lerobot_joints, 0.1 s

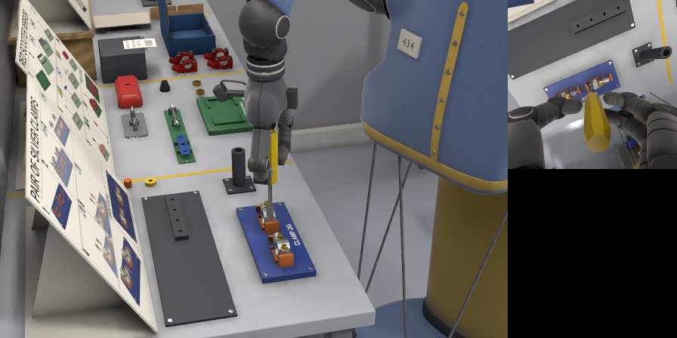R joints 132 16 -117 124 -57 30 -24, 553 19 134, -5 -3 -100, -77 -64 6, 30, tips 0 -27 158, 15 25 160, -15 25 160. Torso joints 516. Base. Camera 1287 977 813, -52 -70 -49, -80 60 -2
{"j1.pos": 132.5, "j2.pos": 16.1, "j3.pos": -116.7, "j4.pos": 124.0, "j5.pos": -57.4, "j6.pos": 29.8, "j7.pos": -24.1, "grip.pos": 20, "thumb_x.pos": 0.0, "thumb_y.pos": -27.0, "thumb_z.pos": 158.2, "index_x.pos": 15.2, "index_y.pos": 25.5, "index_z.pos": 160.2, "middle_x.pos": -15.2, "middle_y.pos": 25.5, "middle_z.pos": 160.1, "t1.pos": 515.9, "forward.pos": 0.0, "left.pos": 0.0, "turn_left.pos": 0.0}

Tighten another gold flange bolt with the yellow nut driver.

{"j1.pos": 134.4, "j2.pos": 14.7, "j3.pos": -118.4, "j4.pos": 124.6, "j5.pos": -55.7, "j6.pos": 29.1, "j7.pos": -47.5, "grip.pos": 20, "thumb_x.pos": 0.0, "thumb_y.pos": -26.5, "thumb_z.pos": 158.3, "index_x.pos": 15.2, "index_y.pos": 24.9, "index_z.pos": 160.1, "middle_x.pos": -15.2, "middle_y.pos": 25.6, "middle_z.pos": 160.0, "t1.pos": 516.2, "forward.pos": 0.0, "left.pos": 0.0, "turn_left.pos": 0.0}
